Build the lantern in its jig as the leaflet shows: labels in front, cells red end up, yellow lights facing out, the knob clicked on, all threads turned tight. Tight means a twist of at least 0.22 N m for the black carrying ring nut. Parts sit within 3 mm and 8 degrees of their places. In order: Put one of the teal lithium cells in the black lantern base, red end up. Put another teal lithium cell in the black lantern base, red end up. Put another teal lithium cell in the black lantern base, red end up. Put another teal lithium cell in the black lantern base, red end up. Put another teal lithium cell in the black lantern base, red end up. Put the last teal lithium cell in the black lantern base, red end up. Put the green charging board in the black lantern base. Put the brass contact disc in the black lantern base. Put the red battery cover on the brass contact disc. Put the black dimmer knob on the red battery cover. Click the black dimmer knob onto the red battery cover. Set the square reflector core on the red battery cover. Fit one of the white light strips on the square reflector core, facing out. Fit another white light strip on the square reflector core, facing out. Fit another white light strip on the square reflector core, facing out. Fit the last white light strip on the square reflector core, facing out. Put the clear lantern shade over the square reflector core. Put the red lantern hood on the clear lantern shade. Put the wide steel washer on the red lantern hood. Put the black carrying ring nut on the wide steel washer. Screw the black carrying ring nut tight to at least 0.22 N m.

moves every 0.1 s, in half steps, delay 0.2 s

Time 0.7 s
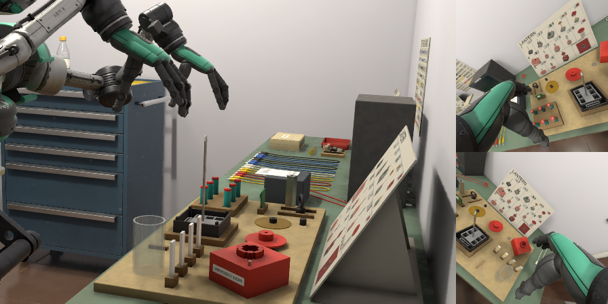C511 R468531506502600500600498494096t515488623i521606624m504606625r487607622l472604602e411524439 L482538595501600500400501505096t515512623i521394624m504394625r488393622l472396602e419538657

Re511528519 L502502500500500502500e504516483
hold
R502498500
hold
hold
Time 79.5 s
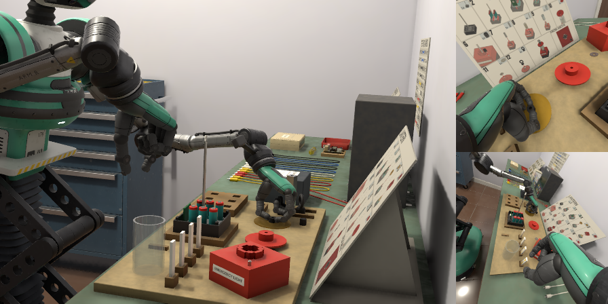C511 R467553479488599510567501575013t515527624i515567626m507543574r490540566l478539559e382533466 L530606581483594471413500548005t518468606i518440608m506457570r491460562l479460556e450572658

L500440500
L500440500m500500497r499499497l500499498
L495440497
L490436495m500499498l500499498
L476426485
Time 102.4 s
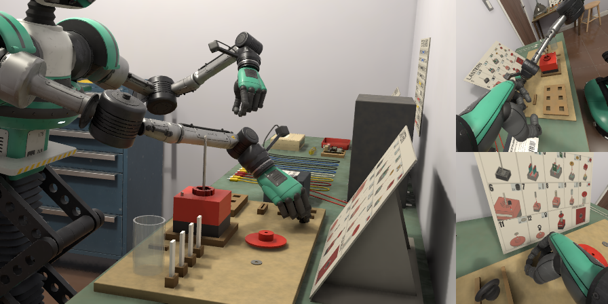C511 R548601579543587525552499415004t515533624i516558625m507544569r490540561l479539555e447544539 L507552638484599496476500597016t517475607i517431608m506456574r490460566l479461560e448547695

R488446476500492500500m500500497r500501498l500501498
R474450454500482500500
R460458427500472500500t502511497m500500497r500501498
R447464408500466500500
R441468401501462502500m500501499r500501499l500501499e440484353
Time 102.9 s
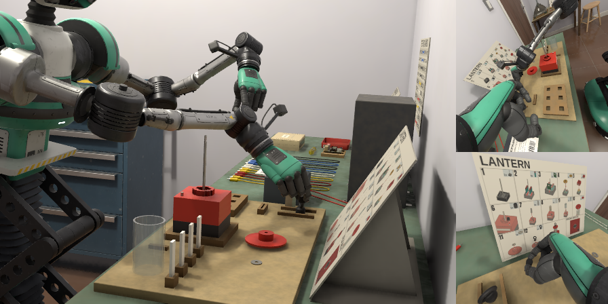C511 R545587575542587527557498418004t515533624i516558625m507544565r490540558l479540552e447539526 L507552638484599495476500597016t517475607i517431608m506456574r490460566l479461560e448547695

R436468407501460502500e429476365
R430468413501458502500e418474375
R419472425501456502500r499502499e409474389
R409474439502456499500e403472403
R399478459502454499500
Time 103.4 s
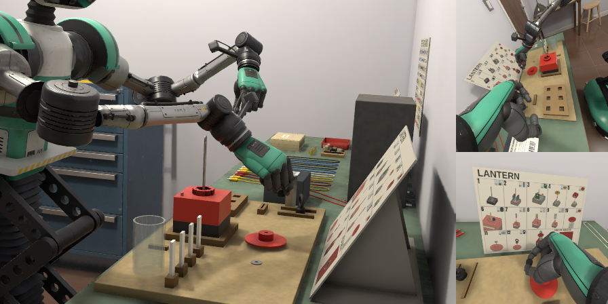C511 R530579553531587538580498439004t515533624i516558625m507545563r490541557l478541551e432535491 L507552638484599495476500597016t517475607i517431608m506456574r490460566l479461560e448547695

R392482478501454502500
R387486497501456502500
R387490509501458502500
R387494515501460502500
R392496518501460502500
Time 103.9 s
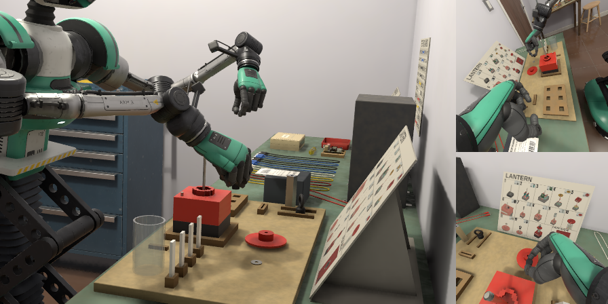C511 R505574544515587547596498473004t515533624i516558625m507545563r490543556l478542551e409529472 L507552638484599496476500597016t517475607i517431608m506456574r490460566l479461560e448547695

R411506516503468501500
R444524510503480501500
R474530504501490502500e486498496
R492520501
R500506500500498500500
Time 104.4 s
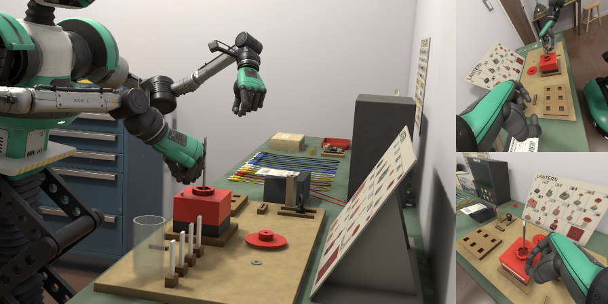C511 R481575548502587549600498500004t515533624i516558625m507545563r490543556l478542551e393527466 L507552638484599496476500597016t517475607i517431608m506456574r490460566l479461560e448547695

R500500500
hold
hold
hold
Rt503510497
hold
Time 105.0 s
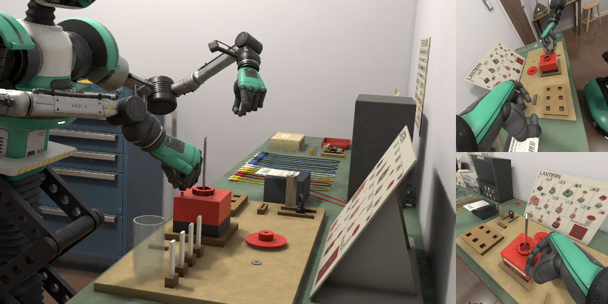C511 R480578548500587549600499502004t515533624i516558625m507545563r490543556l478542551e393526466 L507552638484599496476500597016t517475607i517431608m506456574r490460566l479461560e448547695

hold
R499504503496500499500
R497506505494500500500
R497508505494500500500
R498508501
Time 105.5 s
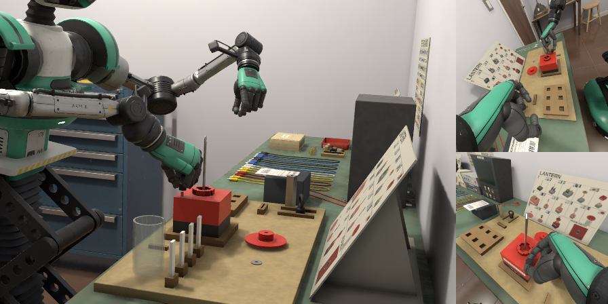C511 R480578548500587548600499502004t517533624i516558625m507545563r490543556l478542551e393526466 L507552638484599496476500597016t517475607i517431608m506456574r490460566l479461560e448547695

R500510500
R499510498
R500506500
hold
hold
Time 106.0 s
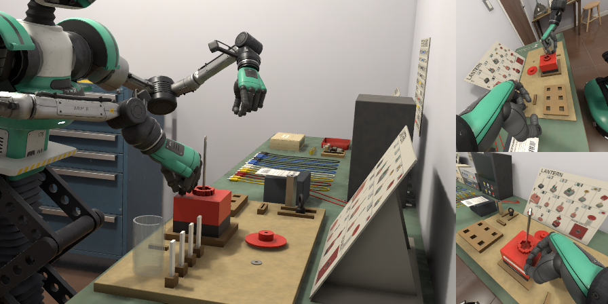C511 R480580548500589546600499502004t517533624i516558625m507545563r490543556l478542551e394527467 L507552638484599496476500597016t517475607i517431608m506456574r490460566l479461560e448547695

hold
Rt500505499i500494499
Rt501500500i500499500
Rt500499500i500501500
Rt500498500i500502500
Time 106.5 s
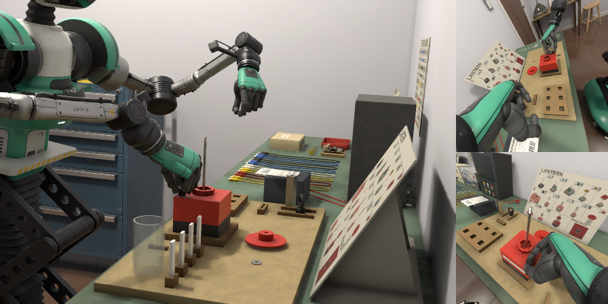C511 R480581548500589546600499502004t517532624i516559625m507545563r490543556l478542551e394527467 L507552638484599496476500597016t517475607i517431608m506456574r490460566l479461560e448547695

Rt500498500
Rt500498500i500502500
Ri500503500m500499502r500499501l500499501
Rt499499500i499504500m500501504r500499502
Rm499500505r500498506l501498505
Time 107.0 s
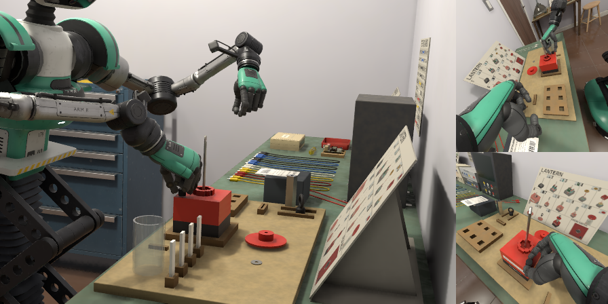C511 R480581548500589546600499502009t516529624i516561625m507545563r490543556l478542551e394527467 L507552638484599496476500597016t517475607i517431608m506456574r490460566l479461560e448547695

Ri499502500m499499503r500499504l501499504
R500494500m500497505r500499507l501498504
R500484500m500498505l501499503
R499472498m500500505r500499503
R499462498t499499500m500500502r500500502
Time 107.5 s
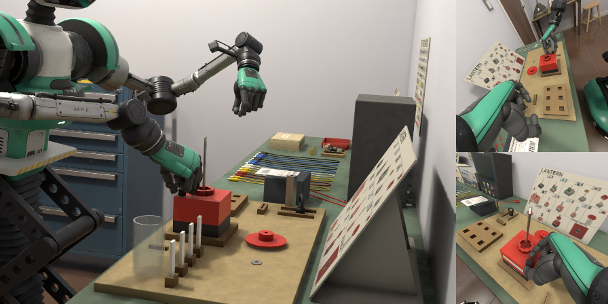C511 R480580548500589546600499502011t516529624i515565625m506544569r490541562l479539556e394527467 L507552638484599496476500597016t517475607i517431608m506456574r490460566l479461560e448547695

R496466501496500499500m500501502l500500501
R495480504489500499500
R491494505479500500500l500501501
R489498506471500501500
R487496506466500500500
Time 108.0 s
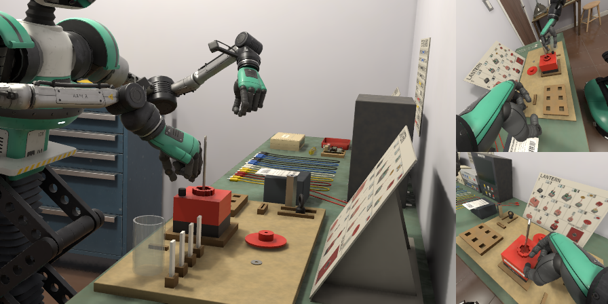C511 R479573548501590543600498502012t515528624i515566625m506543574r490540566l479538559e394525466 L507552638484599496476500597016t517475607i517431608m506456574r490460566l479461560e448547695

R485496507465500501500
R485498507465500501500
R486498509466500498500e550490519
R489498506470500499500
R491498505477498499500
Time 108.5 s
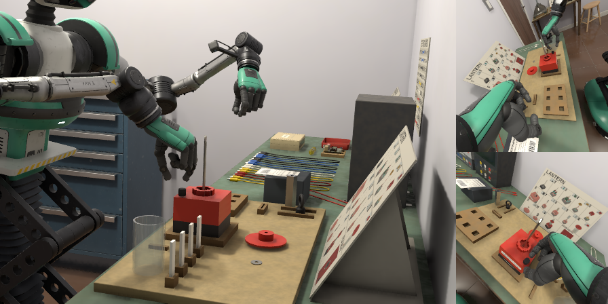C511 R476573549500599517600499502012t515528624i515566625m506544574r490540566l479539559e403525469 L507552638484599496476500597016t517475607i517431608m506456574r490460566l479461560e448547695

R494500502485500501500
R496500501492500501500
hold
hold
hold
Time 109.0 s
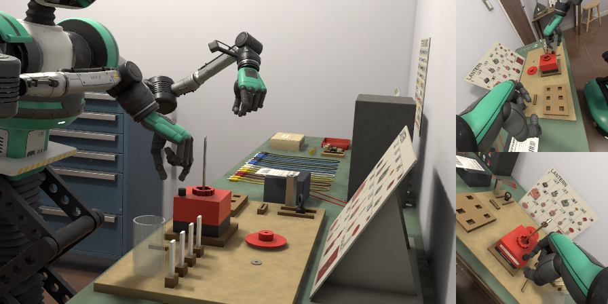C511 R474573549501600500600499502012t515528624i515566625m506544574r490540566l479539559e410523472 L507552638484599496476500597016t517475607i517431608m506456574r490460566l479461560e448547695

hold
R500508500
R499516498
R497518499
R498516501
R498516501
R500518500
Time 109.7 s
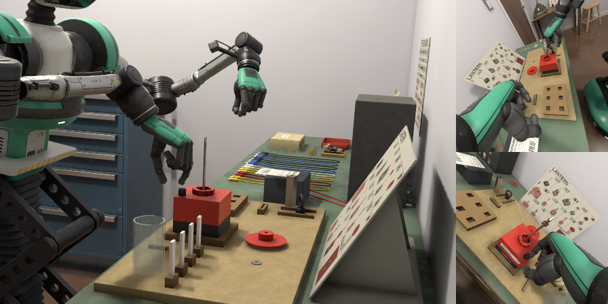C511 R474575549501600499600499502012t515528624i515566625m506544574r490540566l479539559e410524472 L507552638484599496476500597016t517475607i517431608m506456574r490460566l479461560e448547695

R499522498i500501500
R497528499
R497526499
Ri499505502
R496514499i499506502
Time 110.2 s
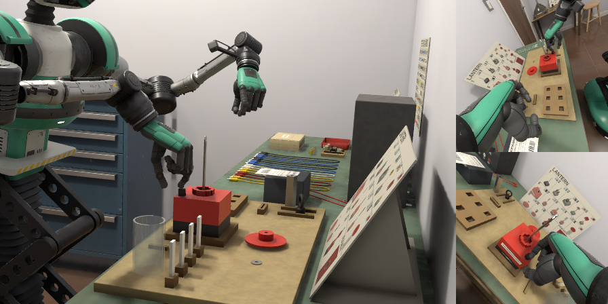C511 R475577549503600500600497502010t515528624i515563624m506544574r490540566l479539559e410526472 L507552638484599496476500597016t517475607i517431608m506456574r490460566l479461560e448547695

R495502497
R496486499i499507502
R499472498
R502472499507500502500i500502501
R505484496515500501500i500498499
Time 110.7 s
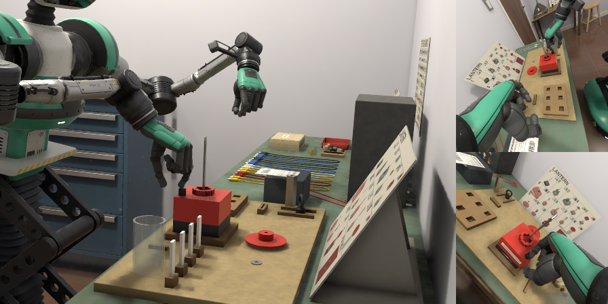C511 R474577549502600500600498502013t515528624i515567626m506544574r490540566l479539559e410525472 L507552638484599496476500597016t517475607i517431608m506456574r490460566l479461560e448547695

R509496495525500500500i500497499
R513500494532500500500
R515502493536500501500i500499500e452500482
R515500493536500501500e455494483
R513500494535500499500e458498488
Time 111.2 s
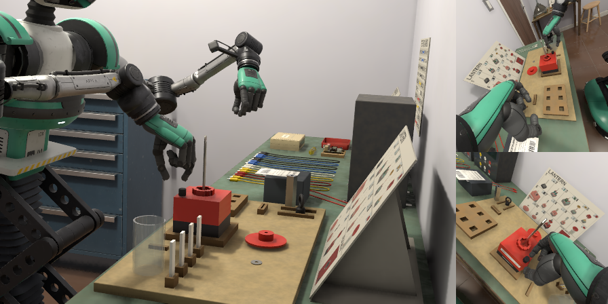C511 R476573549501599512600499502013t515527624i515566625m506544574r490540566l479539559e404525469 L507552638484599496476500597016t517475607i517431608m506456574r490460566l479461560e448547695

R513500494534500500500
R511500494527500500500
R507500496519500500500
R504506499511500501500
R502514499
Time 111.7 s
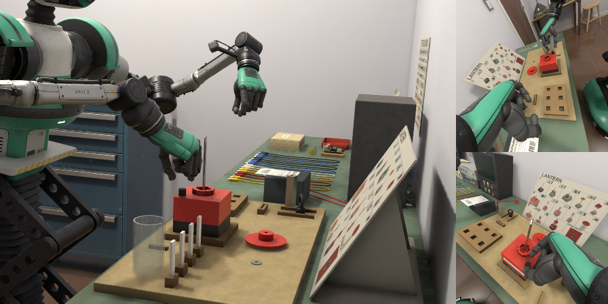C511 R479573548500591542600499502012t515527624i515566625m506544574r490540566l479539559e395525466 L507552638484599496476500597016t517475607i517431608m506456574r490460566l479461560e447547695

R500526500
R498532501
R500532500
R500524500
R500514500
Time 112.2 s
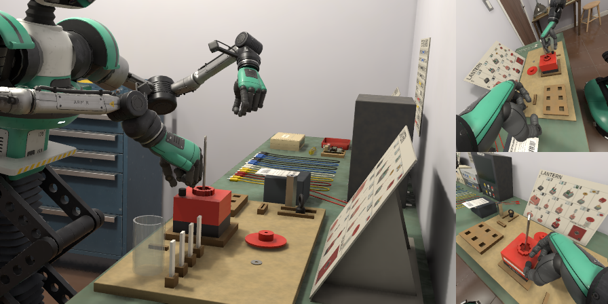C511 R480577548500589546600499502012t515527624i515566625m506544574r490540566l479539559e394526466 L507552638484599496476500597016t517475607i517431608m506456574r490460566l479461560e447547695

hold
R498500501
hold
hold
Rt500504500i500495500
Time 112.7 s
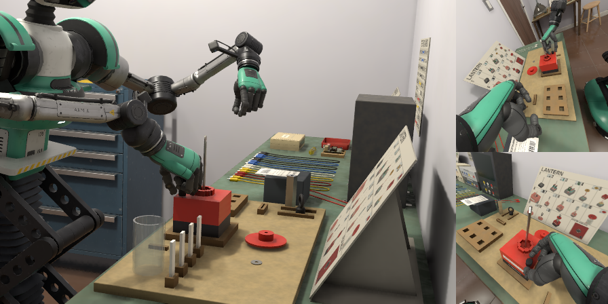C511 R480581548500589546600499502012t515527624i515566625m506544574r490540566l479539559e394528467 L507552638484599496476500597016t517475607i517431608m506456574r490460566l479461560e447547695

hold
Ri500495500
Rt500503500i501494500
Rt500503500
Rt500499500i500497499
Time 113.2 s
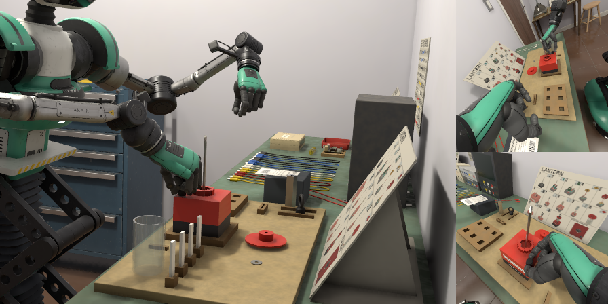C511 R480581548500589546600499502006t515531624i515561626m506544574r490540566l479539559e394528467 L507552638484599496476500597016t517475607i517431608m506456574r490460566l479461560e447547695

R500500500t501503499i501495498m500500499r500500499
Rt501508498i501491497m500500497r500500497l500500498
Rt502512497i502489497l501500497
Rt501511497m500500497r500500497
R500498500t501511497i502489496m500500497r500500497l501501498
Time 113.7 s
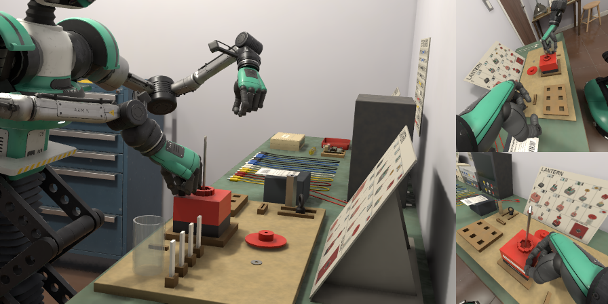C511 R480581548500589546600499502004t515532624i516558625m506544572r490540564l478539558e394528467 L507552638484599496476500597016t517475607i517431608m506456574r490460566l479461560e447547695

R500494500m500500497r500500497l501500498
Rm500500497r500500497l500500498
Rt502511497m500500497r500500497l500500498
hold
Rm500500497r500501497l500501498
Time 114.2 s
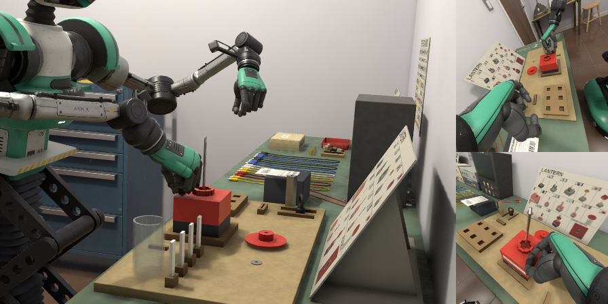C511 R480580548500589546600499502003t515532624i516557625m507544568r490540560l479540554e394527467 L507552638484599496476500597016t517475607i517431608m506456574r490460566l479461560e447547695

hold
Rm500500497l500501498
hold
Rm500501498r500501499l500501499
R500502500
R500504500
Rr499502499
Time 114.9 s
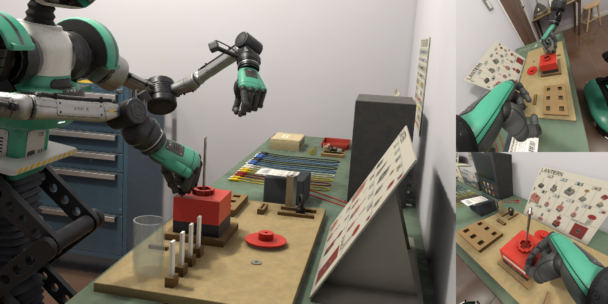C511 R480580548500589546600499502004t515532624i516557625m507545563r490542556l478541551e394527467 L507552638484599496476500597016t517475607i517431608m506456574r490460566l479461560e447547695

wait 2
Rt501506498i501495498r500499500
Rt499500500i500499500
Rt500499500i500501500
Rt500498500i500501500
Rt501498500i500502500
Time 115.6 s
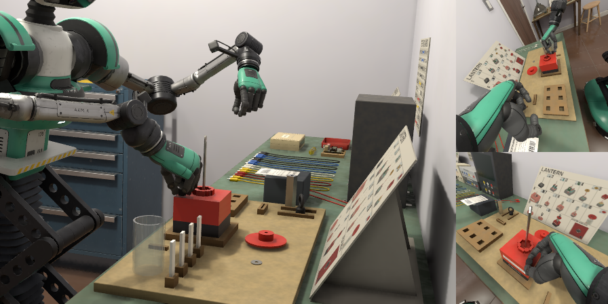C511 R480581548500589546600499502006t515531624i516559626m507545563r490542556l478542551e394528467 L507552638484599496476500597016t517475607i517431608m506456574r490460566l479461560e447547695

Rt500497500i499503500
Rt500496500i499504500
Rt500498500i499505500m500499505r500499502l501498504
Rt501500500m500499504r500498506l500499503
Rt500501500m500499507r500499505l501498506
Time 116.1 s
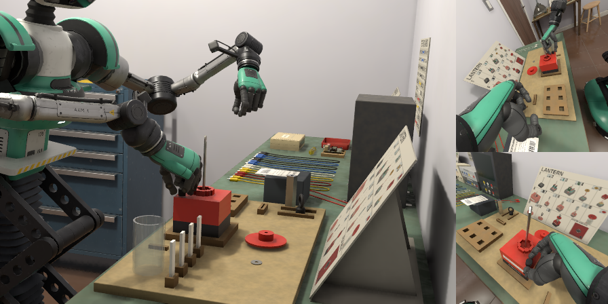C511 R480581548500589546600499502012t515527624i515563626m507545563r490542556l478542551e394528467 L507552638484599496476500597016t517475607i517431608m506456574r490460566l479461560e447547695

R500494500l500499503
R500482500m499500504r500500502l500500503
R500470500r500500502l500500502
R500460500m500500502r500500502l501499502
R498464501496500501500m500500502r500500502l501500502
